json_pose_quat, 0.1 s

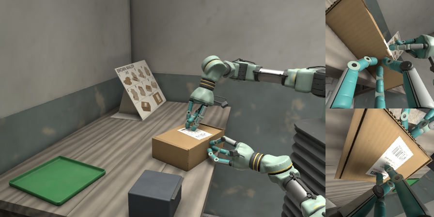R 561 -241 918, 35 19 -92, 63 68 38, 31, tips 0 34 130, 14 14 156, -15 8 156. L 508 -135 865, 69 -73 0, 0 0 100, 14, tips 0 15 147, 13 -7 146, -13 -8 147. Base. Camera 789 738 1286, -10 -95 -29, -99 11 0
{"right": {"position": [0.561, -0.241, 0.918], "rotation": [0.128, 0.369, 0.907, 0.156], "gripper": 0.031, "thumb": [0.000, 0.034, 0.130], "index": [0.014, 0.014, 0.156], "middle": [-0.015, 0.008, 0.156]}, "left": {"position": [0.508, -0.135, 0.865], "rotation": [0.656, 0.658, 0.261, 0.262], "gripper": 0.014, "thumb": [0.000, 0.015, 0.147], "index": [0.013, -0.007, 0.146], "middle": [-0.013, -0.008, 0.147]}, "base": [0.000, 0.000, 0.000]}

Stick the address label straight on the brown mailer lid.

{"right": {"position": [0.546, -0.225, 0.914], "rotation": [0.124, 0.369, 0.909, 0.153], "gripper": 0.036, "index": [0.029, 0.015, 0.157], "middle": [-0.014, 0.008, 0.156]}, "left": {"position": [0.509, -0.135, 0.865], "rotation": [0.655, 0.658, 0.262, 0.263], "gripper": 0.015, "thumb": [0.000, 0.016, 0.147], "index": [0.014, -0.008, 0.146], "middle": [-0.014, -0.008, 0.147]}}
